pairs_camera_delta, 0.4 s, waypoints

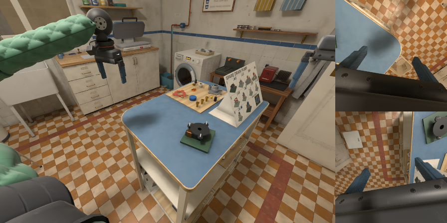R 405 -57 346, 0 81 58, -77 -37 52, 110. L -246 -153 601, 0 81 59, -90 -26 36, 110. Base. Head 26 36. Camera 1373, 0 -81 -59

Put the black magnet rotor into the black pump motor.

R: position x=-1 y=-1 z=+0 | L: position x=-1 y=+0 z=+1 rotation rx=+0.0 ry=+0.0 rz=-0.1 | base forward=-15 left=+77 turn_left=-8.0
